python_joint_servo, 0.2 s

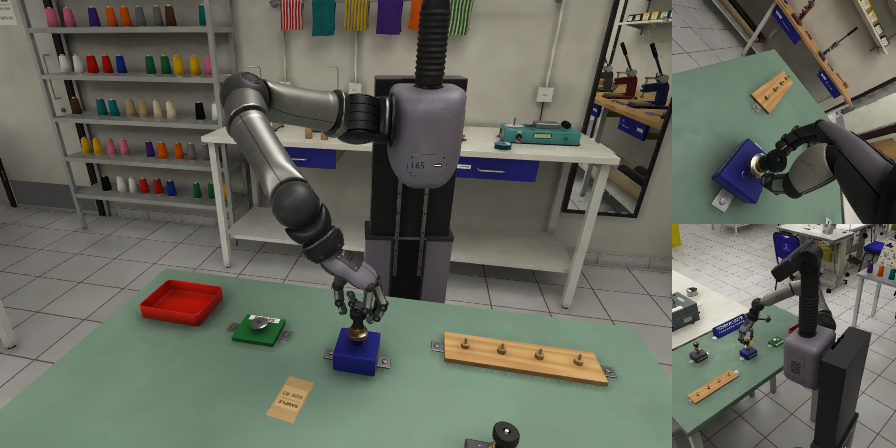R joints 119 53 41 98 141 41 117, 488 -155 100, 0 -2 -100, 26 97 -2, 34, tips 12 16 105, 19 63 106, 5 63 105, -8 34 55. Torso joints 816. Base. Camera 1029 -161 501, -91 -5 -42, -5 100 0
arm.servo_j([2.083, 0.932, 0.716, 1.714, 2.453, 0.718, 2.034])
arm.gripper.move(0.034)
arm.move_thumb(0.012, 0.016, 0.105)
arm.move_index(0.019, 0.063, 0.106)
arm.move_middle(0.005, 0.063, 0.105)
arm.move_ring(-0.008, 0.034, 0.055)
torso.move(0.816)
base.move(0.000, 0.000, 0.000)

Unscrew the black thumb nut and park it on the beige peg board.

arm.servo_j([2.265, 0.903, 0.494, 1.873, 2.338, 0.422, 2.453])
arm.move_thumb(0.013, 0.016, 0.105)
